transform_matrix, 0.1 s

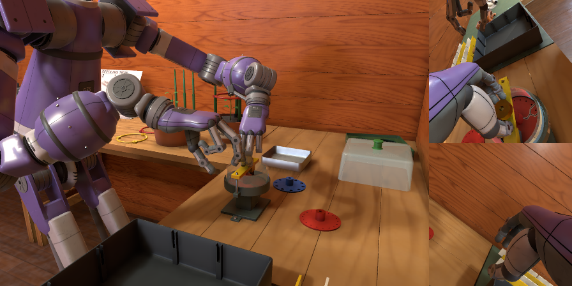R 518 -107 212, 47 8 -88, 87 15 47, 39, tips 15 20 124, 24 74 125, 6 74 126, -10 40 66. L 483 114 142, 0 1 -100, -25 97 1, 38, tips 15 -20 124, 23 -73 125, 7 -73 125, -10 -40 65. Base. Camera 779 -630 434, -45 84 -30, 88 47 -1
right matrix: -0.171 0.868 0.465 0.518 0.985 0.149 0.084 -0.107 0.004 0.473 -0.881 0.212; gripper: 0.039; thumb: 0.015 0.020 0.124; index: 0.024 0.074 0.125; middle: 0.006 0.074 0.126; ring: -0.010 0.040 0.066
left matrix: -0.967 -0.254 -0.002 0.483 -0.254 0.967 0.007 0.114 0.000 0.007 -1.000 0.142; gripper: 0.038; thumb: 0.015 -0.020 0.124; index: 0.023 -0.073 0.125; middle: 0.007 -0.073 0.125; ring: -0.010 -0.040 0.065
base: 0.000 0.000 0.000

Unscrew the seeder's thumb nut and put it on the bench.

right matrix: -0.171 0.869 0.465 0.519 0.985 0.149 0.085 -0.107 0.004 0.473 -0.881 0.212; ring: -0.010 0.040 0.067
left matrix: -0.981 0.196 0.003 0.483 0.196 0.981 -0.001 0.113 -0.003 -0.001 -1.000 0.143; index: 0.023 -0.072 0.125
